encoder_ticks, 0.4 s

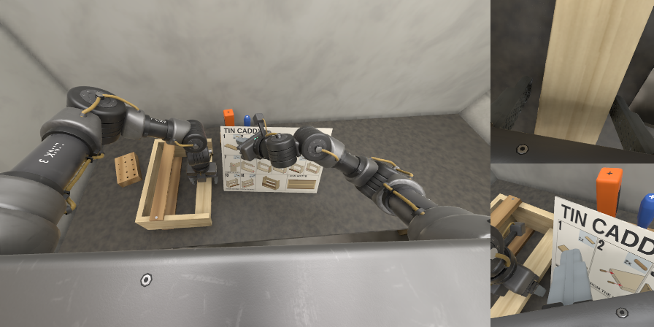R joints 42 23 -58 118 -44 -58 -98, 525 3 261, 63 53 -57, 64 -76 -1, 0. L joints 78 13 -124 87 -57 -10 -13, 476 165 49, -1 8 -100, 5 -100 -8, 86. Torso joints 865. Base. Camera 119 -2 766, 53 -2 -85, -3 -100 0
2525,2312,1391,3396,1550,1387,928,0,2939,2201,636,3037,1398,1930,1905,86,865,0,0,2048

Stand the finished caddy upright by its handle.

2525,2312,1391,3396,1549,1387,929,0,2939,2201,636,3037,1399,1931,1904,32,865,0,0,2048
